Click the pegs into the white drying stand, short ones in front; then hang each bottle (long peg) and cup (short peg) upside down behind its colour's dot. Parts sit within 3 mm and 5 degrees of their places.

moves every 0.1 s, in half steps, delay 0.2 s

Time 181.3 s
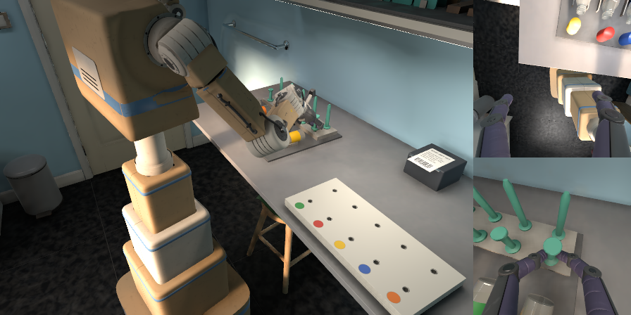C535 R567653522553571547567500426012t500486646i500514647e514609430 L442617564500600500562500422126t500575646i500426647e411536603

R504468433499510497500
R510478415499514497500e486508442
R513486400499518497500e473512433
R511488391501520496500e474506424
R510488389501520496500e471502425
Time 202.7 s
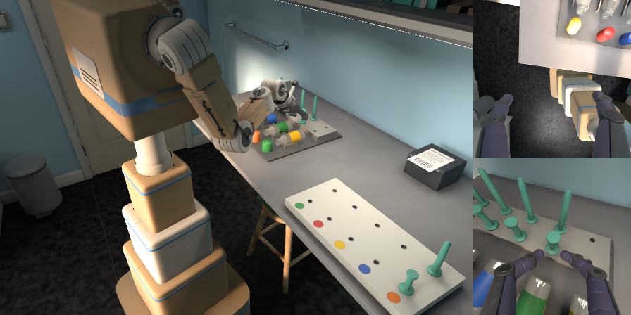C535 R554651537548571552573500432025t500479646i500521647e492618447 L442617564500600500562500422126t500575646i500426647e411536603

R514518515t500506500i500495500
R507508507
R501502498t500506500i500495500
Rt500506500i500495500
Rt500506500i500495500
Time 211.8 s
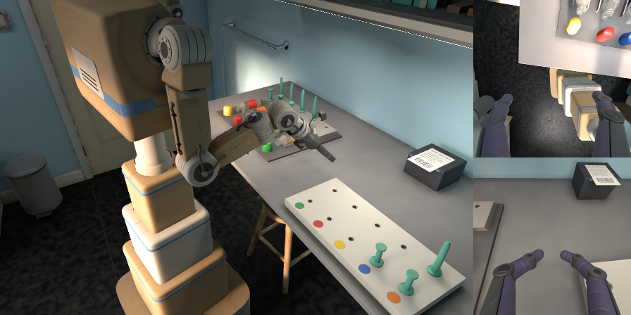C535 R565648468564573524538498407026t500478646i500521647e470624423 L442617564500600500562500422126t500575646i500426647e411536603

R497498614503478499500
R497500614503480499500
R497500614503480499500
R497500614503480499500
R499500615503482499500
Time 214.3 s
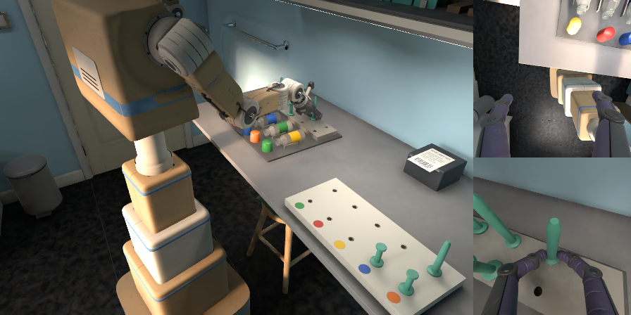C535 R570657547548571552573500432015t500484646i500515647e497607465 L442617564500600500562500422126t500575646i500426647e411536603

R499496497t500510495i500484492
R499486497t500513494i500479490
R498474496
R498466496t500512495
R499462494e508500496
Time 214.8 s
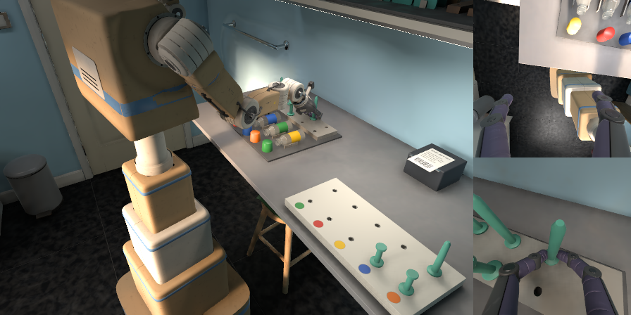C535 R570657547548571552573500432012t500486646i500514647e497607465 L442617564500600500562500422126t500575646i500426647e411536603

R504458476500502500500
R510460449500504500500
R515468421500508500500
R517478403500510500500
R520484393500510500500
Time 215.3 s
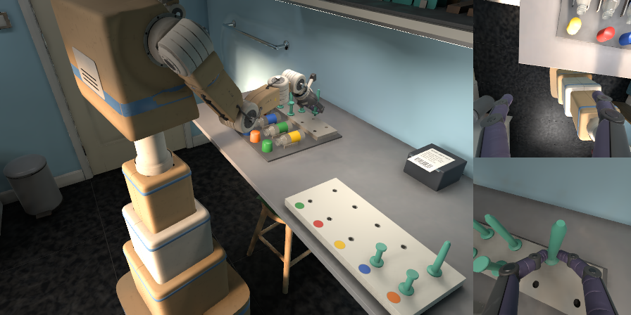C535 R571648544549571551572500431012t500486645i500514647e496610462 L442617564500600500562500422126t500575646i500426647e411536603

R524486386500510500500
R524488383500512500500
R523488385498512499500
R523488385498512499500
R522488386500514500500e484508484
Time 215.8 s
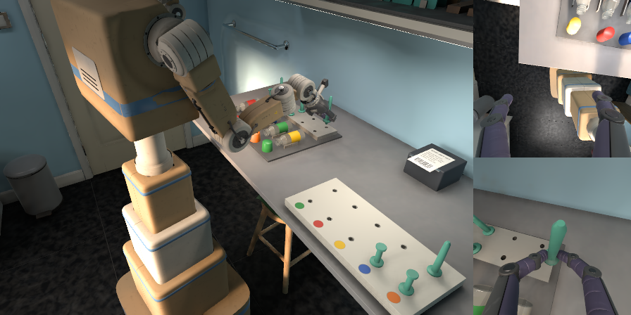C535 R576643514553571546565500424012t500486645i500514647e490618450 L442617564500600500562500422126t500575646i500426647e411536603

R520488388500514500500e486506493
R521488384500514500500
R522488382500516500500
R520486385498518499500
R519486383498518499500
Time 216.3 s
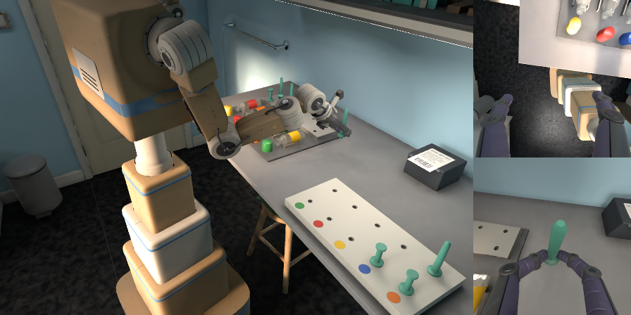C535 R582641485559571540556500417012t500486645i500514647e484620448 L442617563500600500562500422126t500575646i500426647e411536603

R518488384498518499500e526486518
R515492385500520500500e537486510
R516492380498520499500e544486503
R514498379500520500500e549482502
R512502383500520500500e550484490
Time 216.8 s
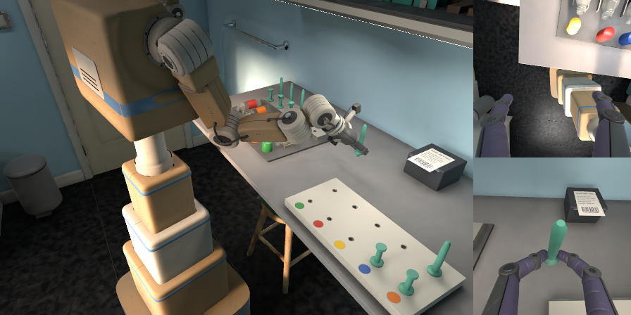C535 R587639455564570530543499410012t500486645i500514647e489616455 L442617564500600500562500422126t500575646i500426647e411536603

R512506380500520500500e548490479
R509510383498518499500
R508514382497518501500
R506516381499518502500
R507518384500518500500
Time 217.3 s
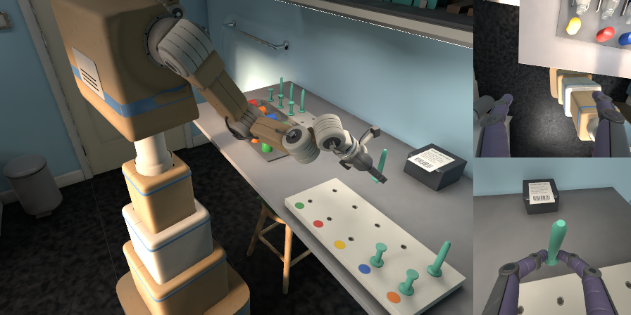C535 R590640425569570519528499404012t500486645i500514647e502611454 L442617563500600500562500422126t500575646i500426647e411536603

R505520385498518499500
R504522387497518501500
R504520399499518502500
R503514417499514502500
R499508444498510499500
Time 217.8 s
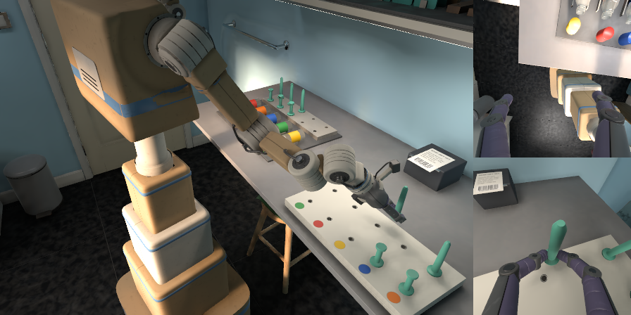C535 R592646395571570508513499401012t500486645i500514647e509612438 L442617563500600500562500422126t500575646i500426647e411536603

R497502472
R497498491
hold
hold
hold
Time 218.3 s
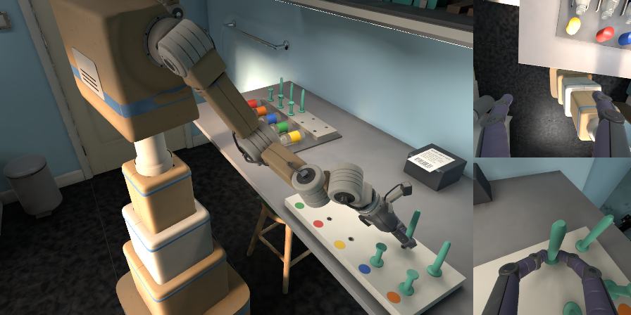C535 R593649382571570502505498400012t500486645i500514647e509613429 L442617563500600500562500422126t500575646i500426647e411536603

hold
R496496502
R495494504
hold
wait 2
R497506501496500502500
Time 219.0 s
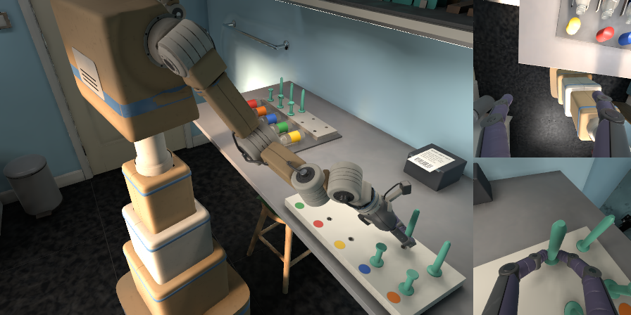C535 R593649383571570502505498400012t500486645i500514647e509613430 L442617563500600500562500422126t500575646i500426647e411536603

R497516501493500503500
R496522502493500503500
R494522501
R496524499
R493526500
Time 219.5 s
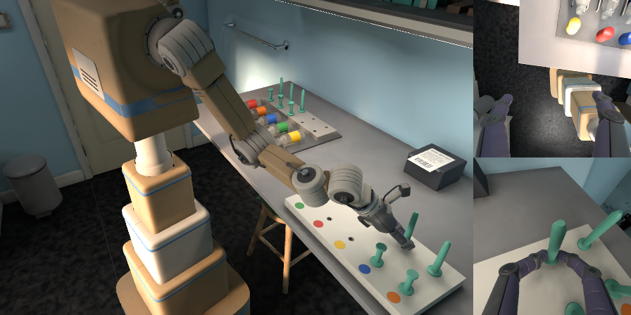C535 R593652383570572500505495400012t500486645i500514647e506615429 L442617563500600500562500422126t500575646i500426647e411536603

R496528499
R493534500
R494532498
hold
hold
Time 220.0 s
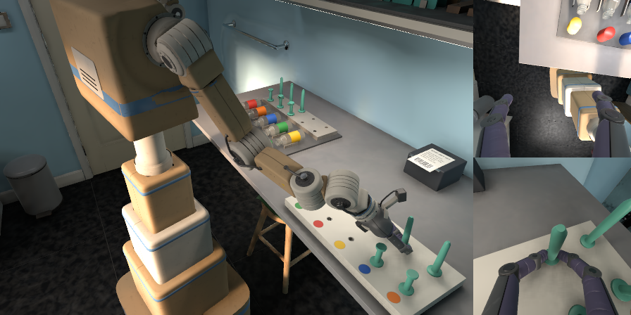C535 R593656383571570499505494400012t500487645i500515647e504616428 L442617564500600500562500422126t500575646i500426647e411536603

R494508498
R496492499
R496488499t500507497i500485493
R494486498t500498500i500497497
R484472499t500492501i500506499
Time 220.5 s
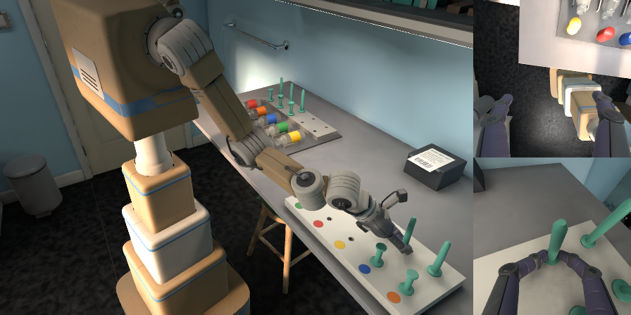C535 R593656383570571500505495400012t500487645i500515647e504616428 L442617563500600500562500422126t500575646i500426647e411536603

R472456503t500491501i500508500
R460446524500496500500i500509501
R457446546501492503500t500499500i500503500
R464462575498488506500
R473474600497486508500i500499500
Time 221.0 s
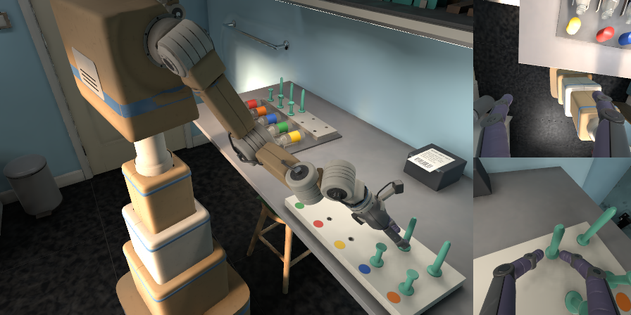C535 R588649384570571500506494400026t500478646i500521646e507614434 L442617563500600500562500422126t500575646i500426647e411536603

R482486616497484508500
R486492616499482509500
R486498616499482509500
R487498612498482506500
R485498615499482504500
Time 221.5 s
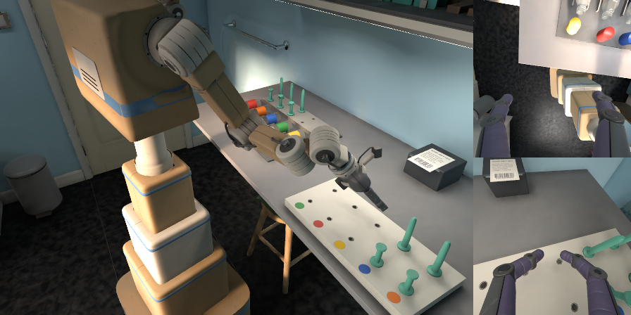C535 R583643409565576507518493402026t500479646i500521646e500614449 L442617563500600500562500422126t500575646i500426647e411536603

R484498612501482503500
R482498611502482504500
R481500613502482504500
R480500612501482503500
R475500611502482501500
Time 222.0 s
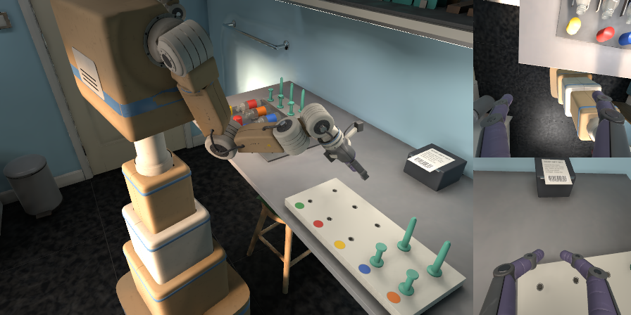C535 R579643439559579515533493406025t500479646i500521646e485620446 L442617563500600500562500422126t500575646i500426647e411536603

R474498610503482502500
R472498612503482502500
R471500611503482499500
R470500608503482499500e531496475
R469500607504482501500e537492489
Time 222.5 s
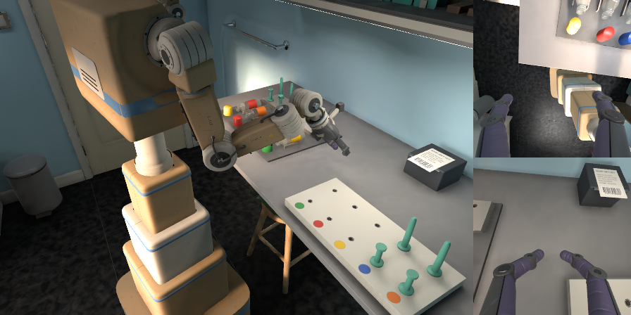C535 R573644468554581524547495412025t500479646i500521646e483622436 L442617563500600500562500422126t500575646i500426647e411536603

R467500608506482499500e540490498
R466502607506484499500
R467502606506484499500
R465502605507484497500
R464504603508484496500
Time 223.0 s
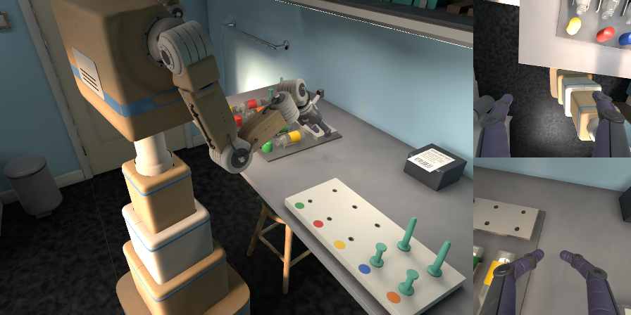C535 R566645494551580532558496419025t500479646i500521646e492621431 L442617563500600500562500422126t500575646i500426647e411536603

R464506603508484496500
R461508604508484496500
R460508606508484496500e525478548
R458508604509484494500e521478555
R461506600509486494500e510478560
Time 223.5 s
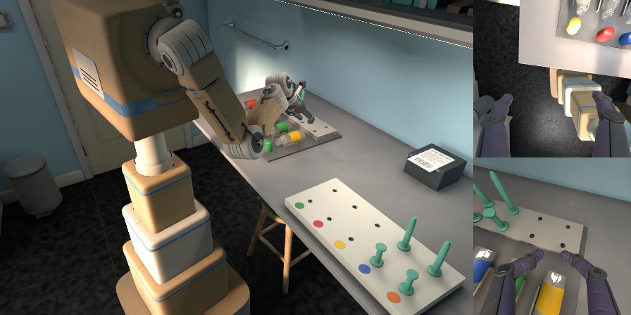C535 R556647525547576544569499428025t500479646i500521646e500617438 L442617564500600500562500422126t500575646i500426647e411536603

R464506592508486496500e502480562
R472504573507488497500e498480552
R480502551507492497500
R490498525504496498500
hold
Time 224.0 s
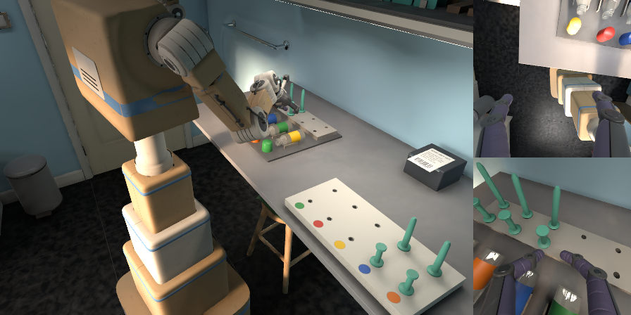C535 R546651550544572554577500437025t500479646i500521646e503612452 L442617564500600500562500422126t500575646i500426647e411536603

hold
R502496497
R503498499
R507508507
R514520515
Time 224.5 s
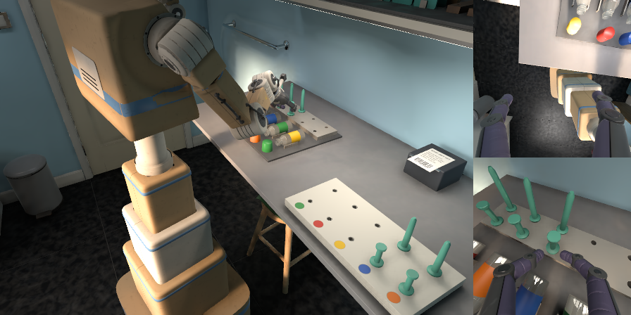C535 R545651553544571556579500438025t500479646i500521646e503611454 L442617564500600500562500422126t500575646i500426647e411536603

R518524520
R516522518t500505500i500495500
R510512510
R503504502t500505500
R501498498t500505500i500495500
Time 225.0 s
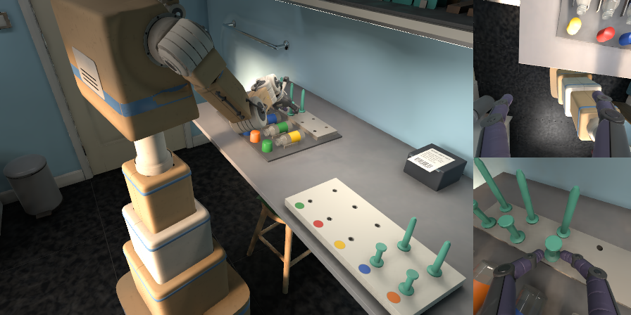C535 R548655557544571555579500438025t500479646i500520646e503608459 L442617564500600500562500422126t500575646i500426647e411536603

Rt500505500i500495500
Rt500505500i500495500
Rt500503499i500495498
Rt500507496i500487494
Rt500511494i500481491
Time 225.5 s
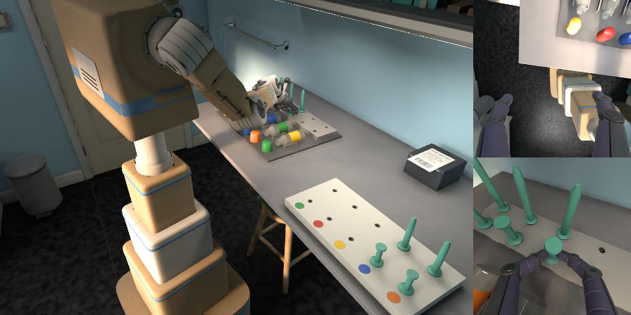C535 R549657558544571556579500438013t500486646i500515647e503607461 L442617564500600500562500422126t500575646i500426647e411536603

R501498496t500512494i500480490
R500498493i500481491
hold
hold
hold
